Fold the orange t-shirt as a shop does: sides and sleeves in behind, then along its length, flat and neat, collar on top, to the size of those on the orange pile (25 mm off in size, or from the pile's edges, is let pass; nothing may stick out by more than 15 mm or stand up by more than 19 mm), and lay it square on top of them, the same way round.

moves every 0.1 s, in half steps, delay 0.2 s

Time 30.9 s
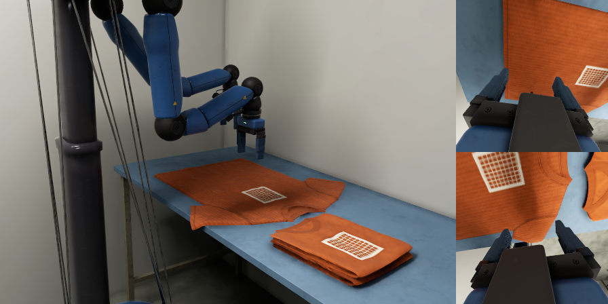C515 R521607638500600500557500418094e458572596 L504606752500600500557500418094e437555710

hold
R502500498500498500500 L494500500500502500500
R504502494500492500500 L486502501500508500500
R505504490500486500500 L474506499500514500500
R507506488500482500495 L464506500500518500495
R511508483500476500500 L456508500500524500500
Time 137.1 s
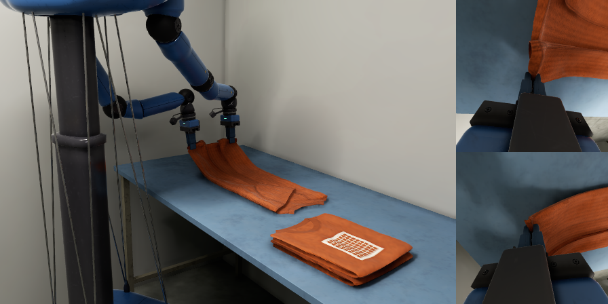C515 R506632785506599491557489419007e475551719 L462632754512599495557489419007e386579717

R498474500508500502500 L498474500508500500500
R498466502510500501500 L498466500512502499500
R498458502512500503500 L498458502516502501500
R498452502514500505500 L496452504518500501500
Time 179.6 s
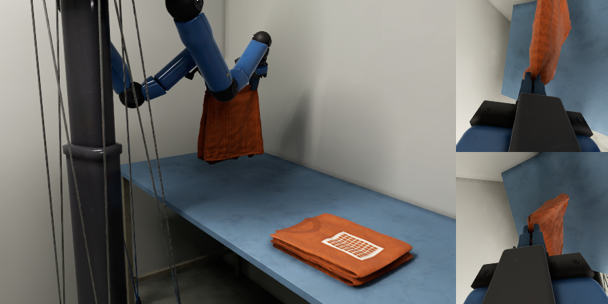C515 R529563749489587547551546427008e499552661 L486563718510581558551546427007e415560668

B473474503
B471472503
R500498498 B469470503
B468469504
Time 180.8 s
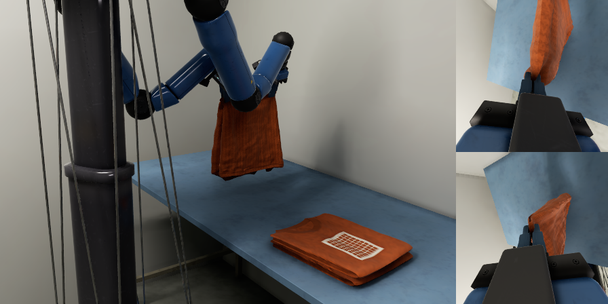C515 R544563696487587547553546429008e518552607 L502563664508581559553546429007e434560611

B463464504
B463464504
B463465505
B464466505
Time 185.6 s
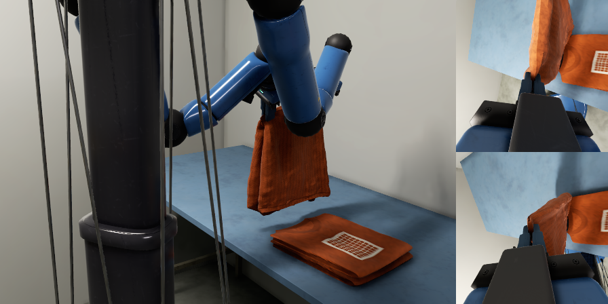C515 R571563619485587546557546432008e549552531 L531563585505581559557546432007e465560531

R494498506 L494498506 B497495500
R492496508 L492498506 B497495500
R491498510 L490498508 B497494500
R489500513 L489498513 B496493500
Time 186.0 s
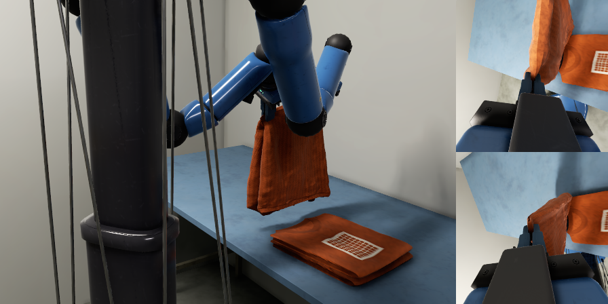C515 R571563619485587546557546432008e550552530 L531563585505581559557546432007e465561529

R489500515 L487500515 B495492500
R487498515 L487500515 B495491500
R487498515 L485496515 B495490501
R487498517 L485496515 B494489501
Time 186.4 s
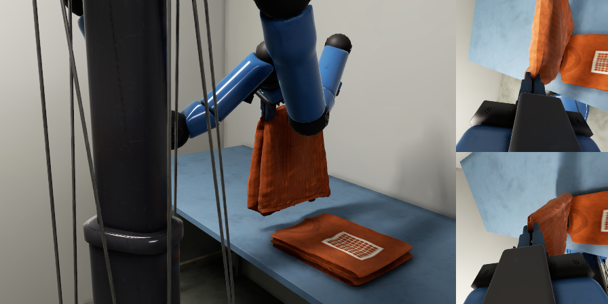C515 R571563619485587546557546432008e551551528 L531563585505581559557546432007e466561527

R485498519 L485498519500500500500 B493489500
R483498519 L483500519 B493489500
R481498519 L481498519 B494488500
R481498521 L479498521 B493487500
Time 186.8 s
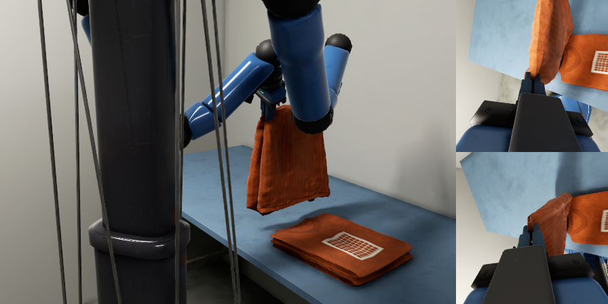C515 R572563619484587546557546432008e554549527 L531563585505581559557546432007e468562525

R481500523 L481500523 B493487500
R481500523 L481500523 B492487500
R481498523 L479498521 B492486500
R479498523 L479498523 B492486501
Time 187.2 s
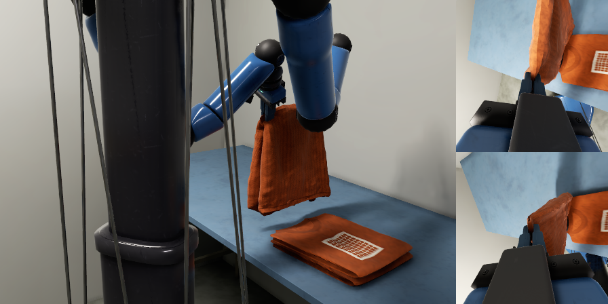C515 R571563619484587546557546432008e556547525 L531563585505581559557546432007e470562521

R479498523 L479496523 B492486501
R479498525 L479498523 B492486500
R479498525502502500500 L477500525 B492485500
R481498523 L477498525 B492485500
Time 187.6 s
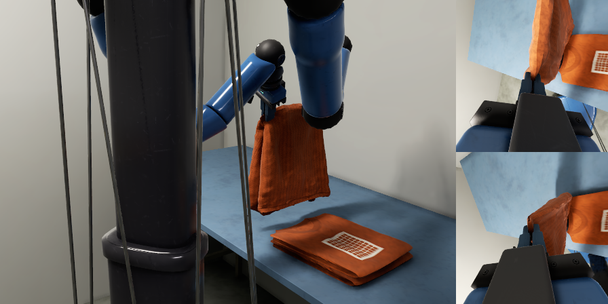C515 R571563619484587546557546432008e559545523 L531563585505581559557546432007e473563518

R479498525 L479498523 B492485500
R479498523 L481498521 B492486500
R479500523500500500500 L479498523 B492486501
R479498523 L477498523502502500500 B492486501
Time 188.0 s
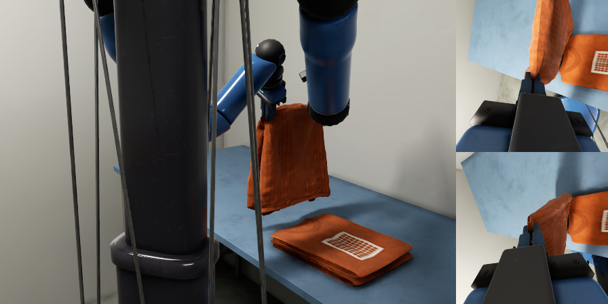C515 R572563619485587547556547432008e562542520 L531563585505581559557546432007e476563514

R479498523 L477498523 B492487500
R481498523 L481500521500500500500 B492487500
R483498521 L481498521 B493487500
R483498519 L483498521 B493488500
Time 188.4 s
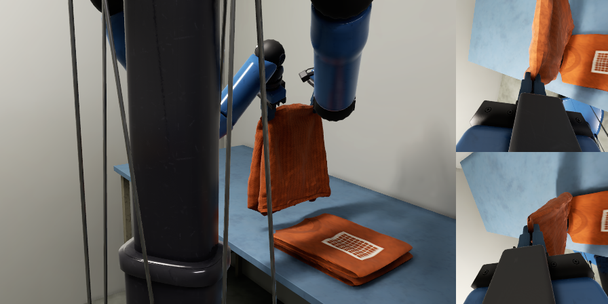C515 R572563619485587546556546432008e564539518 L531563585506581559556546431007e478563510

R485498519 L485498519 B493489500
R485498519 L483498519 B494489501
R483500517 L483498517 B495489501
R485498517 L485498515 B495490500
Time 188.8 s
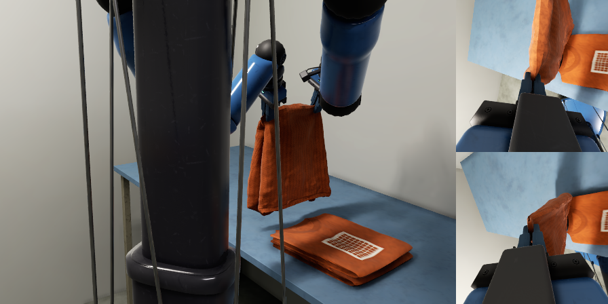C515 R572563619485587546556546432008e567535517 L531563585505581559557546431007e481563508

R489498517 L487500515 B495491500
R491500514 L489498513 B495492500
R489498511 L489498511 B495493500
R488498509 L489498511 B496494500
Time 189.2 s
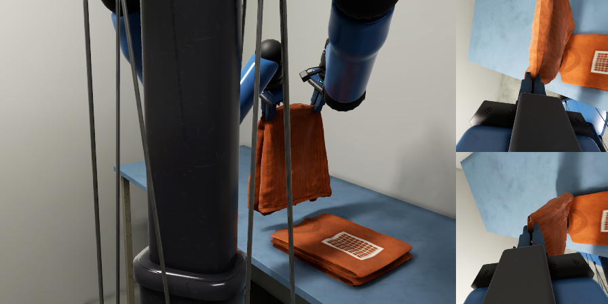C515 R572563619485587546557546432008e568532516 L531563585505581559557546432007e483563506

R490498508 L490498508 B497495500
R492500508 L492498506 B498495500
R494500508 L494500506 B498496500
R498498506 L496500506 B498497500
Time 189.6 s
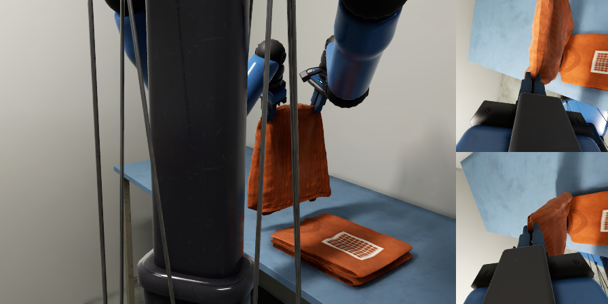C515 R572563619485587547557546432008e569531515 L531563585506581559557546432007e484563504

R500498502
R498498500
L496498498
hold
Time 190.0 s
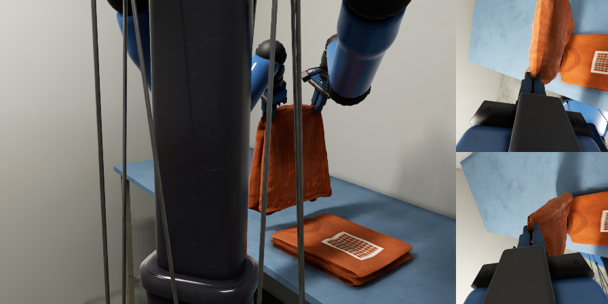C515 R572563619485587546556546432008e570530515 L532563585505581559557546432007e484563504

hold
hold
hold
hold
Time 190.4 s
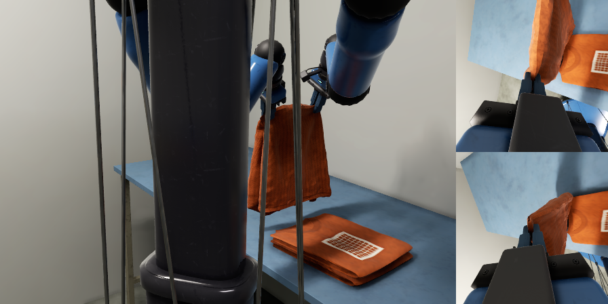C515 R572563619485587546557546432008e570530515 L531563585505581559557546432007e484563504

hold
hold
hold
hold
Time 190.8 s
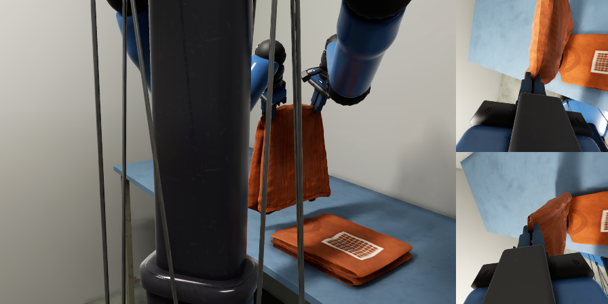C515 R572563619485587546557546432008e570530515 L531563585505581559557546432007e484563504

hold
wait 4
R502504496 L502504494498498500500
R505508490500498502500 L505510490496498498500
R511514485500496502500 L511514483496498498500
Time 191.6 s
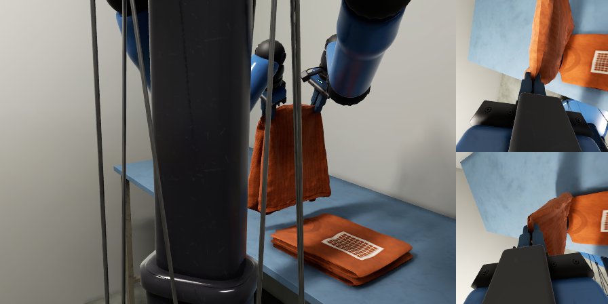C515 R572563619485587546557546432008e570530514 L531563585505581558557545431007e484563504

R515520481500496502500 L515520477496498498500
R517526475498498502500 L519526473496498498500
R519530471498498502500 L522528469496498498500
R520532469498496502500 L522530469496498498500
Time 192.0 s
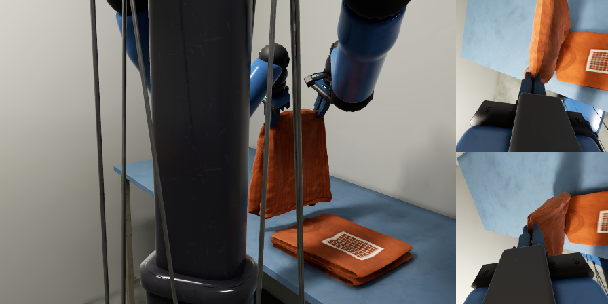C515 R575568615482587545557547433008e572534511 L535568580505583555559542431007e484564501

R523530471 L522532469494498498500
R523530471498498502500 L522530469492498496500
R525530471496498502500 L524528467492500496500
R525530471496498500500 L524530469492500496500
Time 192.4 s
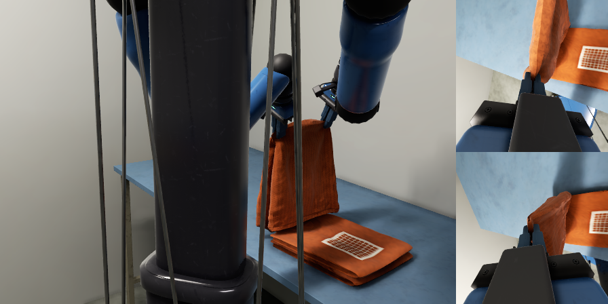C515 R580575608480588544558547433008e574540506 L540575574506586551560538430007e484565498

R526530469496500500500 L524530469494500496500
R524528469496500500500 L524528469494498496500
R525528471498498500500 L524528469494498496500
R527530471498498500500 L525528471494500496500
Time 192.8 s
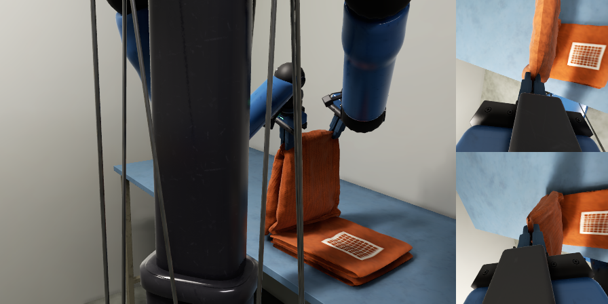C515 R585582601479589540558545432008e576544502 L546582567508588546562532428007e484566496

R525530471 L525528471494500496500
R525528471498500500500 L525528471494500498500
R527528471496498500500 L525528471494500498500
R527530471 L525528471496500496500
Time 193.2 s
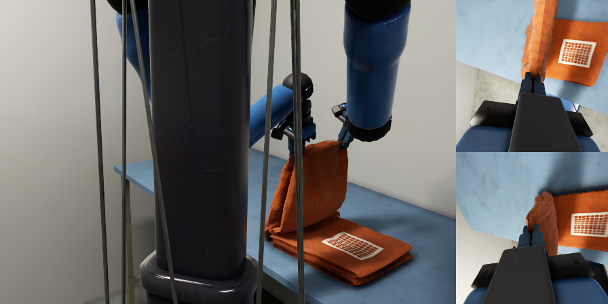C515 R591589595479590539559544432008e578548497 L551589560509590542562528427007e484566494

R525530471498500500500 L525530471496498496500
R523530471496500500500 L525530471494498496500
R525530473 L525530471494500496500
R525532473498498500500 L525530471494500496500
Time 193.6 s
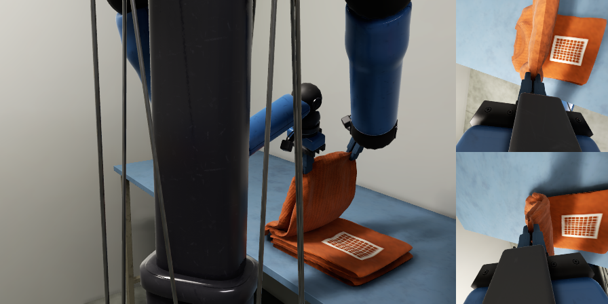C515 R597596588478591536559542431008e580551493 L557596554511591539564524427007e485566492

R525532471496498500500 L523532471494500496500
R523532473 L523532471494500498500
R523532473498498500500 L523532473494500498500
R523534473498500500500 L523532473494500498500
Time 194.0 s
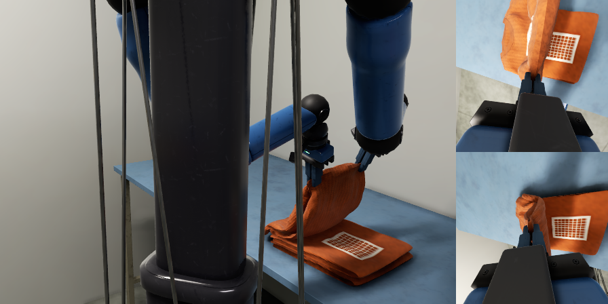C515 R602603582478591534560541431008e582553490 L562603548512593535564519426007e486566490

R523534473496500500500 L523532473
R523534473 L521534473496498500500
R523532473498498498500 L521534473494498500500
R523534473 L521534473494500498500
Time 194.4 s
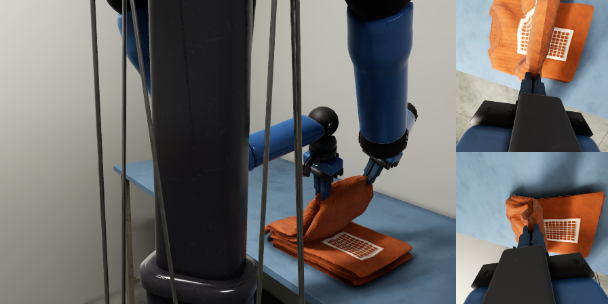C515 R608611576477592532560539430008e584554487 L567611542512594532564517425007e488565489

R523534475496500500500 L523534473496500498500
R521536475496500500500 L523534473496500500500
R523534475 L521534475496500500500
R521536475498500498500 L521536475494500498500
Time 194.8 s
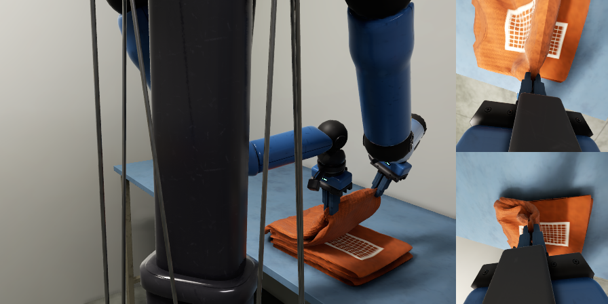C515 R613619571477593530560537430008e586555485 L572619536512595529565514425007e491564489

R521536475496498498500 L521536473494500498500
R521536475 L521534475496500498500
R519534477498500500500 L519534477496500498500
R517530479498500500500 L517532479496500500500
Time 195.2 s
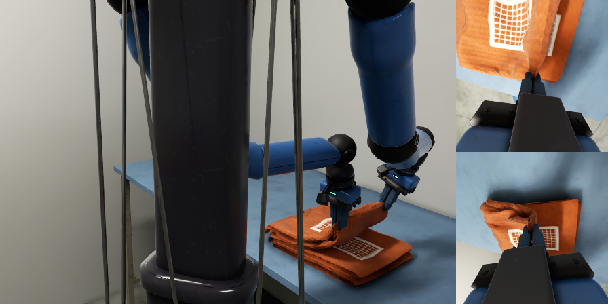C515 R617627565478593528561536429008e588555483 L577627530513596525565511425007e495563488

R515526483 L515526481496500500500
R511520487498500498500 L511520485
R507514490 L507514490498498498500
hold
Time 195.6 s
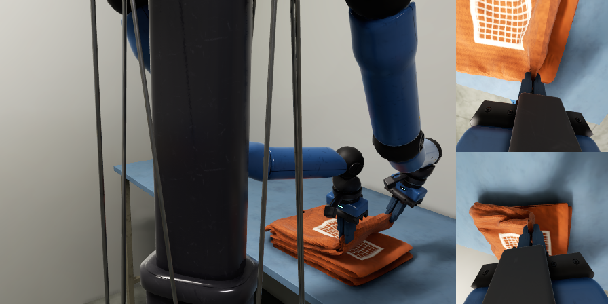C515 R621633561478594527561535429008e590554483 L581633526512597523565510424007e499561488

L500500498
R500498500500498500500
hold
hold
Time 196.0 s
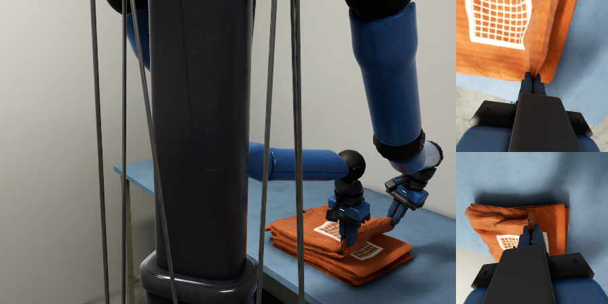C515 R621634561478594526562534429008e590554483 L581634526513597523565509425007e499561488

hold
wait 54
R502500498 L502500498498500500500
R502502496 L502502496
R504504494498500500500 L504504494
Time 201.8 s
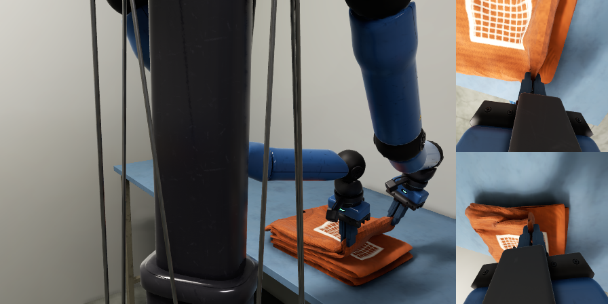C515 R621634561478594526562534429008e590554483 L581634526513597523565509425007e499561489

R506504492 L506504492498500498500
R507504490498500498500 L507504490
R507506488 L507508488
R507508490498500498500 L507508488498500500500
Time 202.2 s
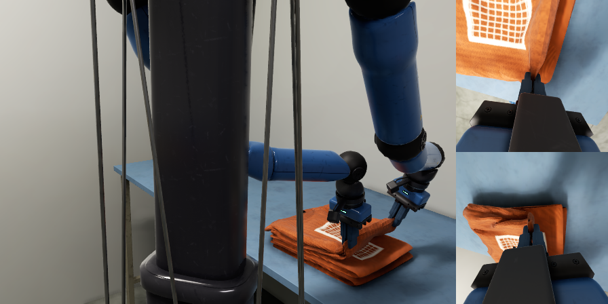C515 R622635559478594525562533429008e591554483 L582635525513597521565508425007e500560488

R507508490496500498500 L507506490
R507508490496500496500 L507508490498502500500
R507510490 L507510490
R505510490498500498500 L507510490498500500500
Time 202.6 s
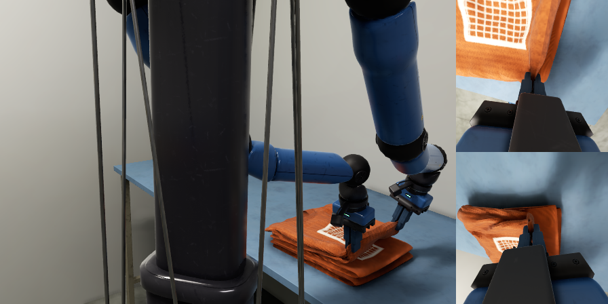C515 R624637557480595523562531428008e591554483 L584637522513597521565508424007e503559488

R506510492498500498500 L507510490
R506512492498500498500 L506510492498500498500
R508512492498500498500 L504512494
R506512494496500496500 L504512494
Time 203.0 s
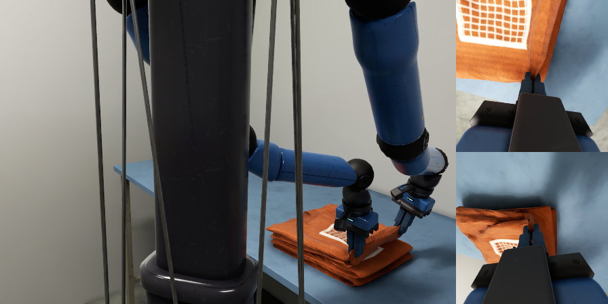C515 R625640555481596522562529427008e592553483 L585640520512597520565507424007e505557488

R504510496 L504510494
R502506498 L504506496
R500504498 L502504498
R500502498
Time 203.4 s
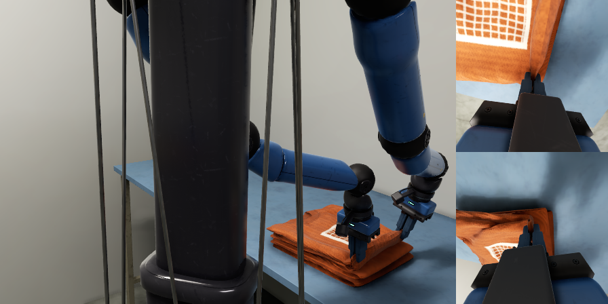C515 R626642554483596520563526427008e593552484 L586642519513597519565507424007e507556488

hold
hold
hold
hold
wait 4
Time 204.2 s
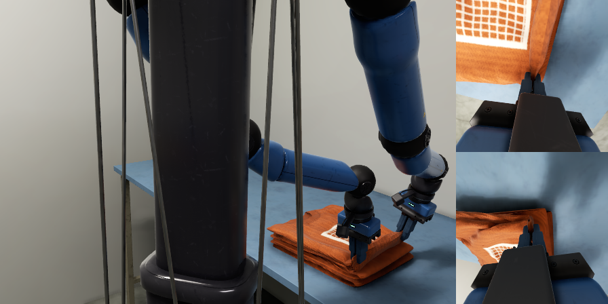C515 R627643553483596520563526427008e593552484 L586643519513597519565507424007e507556488

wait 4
R502500500498500498508 L502500498498500500509
R504498498496500496511 L504500496498500498512
R506498496496500496500 L508500496498498498500
R508498494496498496520 L508500492496498496527
R510496492494498494500 L509496490
R511496489492500492500 L509496490496500496500
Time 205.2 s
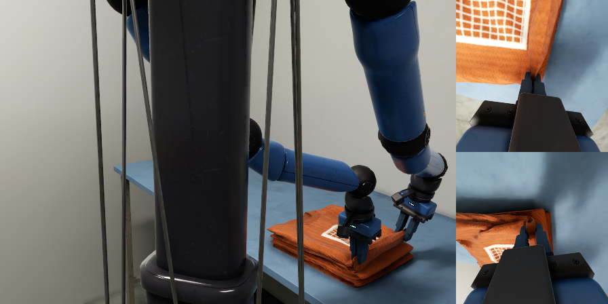C515 R627643553485597518563523426026e593552485 L588643518514597518565505424014e508556488

R509496488492500492500 L511496489494500494500
R509496488492500494500 L511498489494500494500
R509498488492500494500 L509498490494500494500
R509498490494500492500 L509496488494500494500
